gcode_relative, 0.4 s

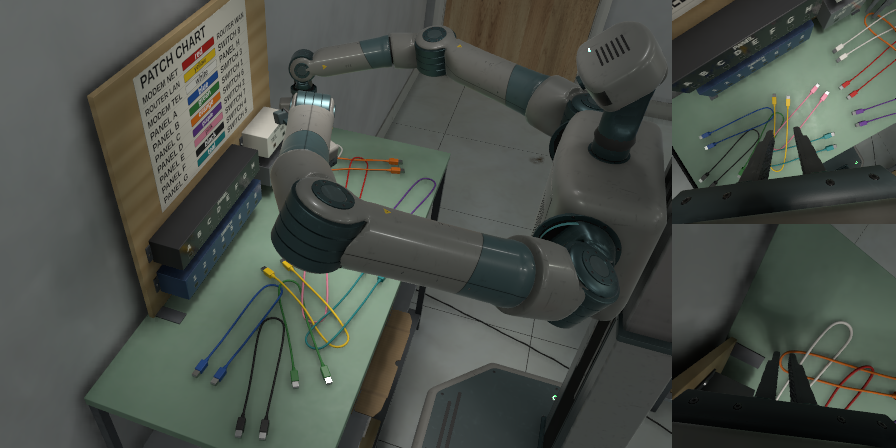R 756 -336 21, -6 15 -99, -92 -39 0, 16. L 585 104 217, 13 -5 -99, -38 -93 0, 36. Base. Camera 211 977 1054, 24 -70 -67, -94 -34 2

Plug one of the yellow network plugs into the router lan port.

T1 G91 G1 X-9.2 Y-12.4 Z18.0 A-6.9 B-3.6 C22.8 S25.1
T2 G91 G1 X-0.3 Y-0.2 Z0.2
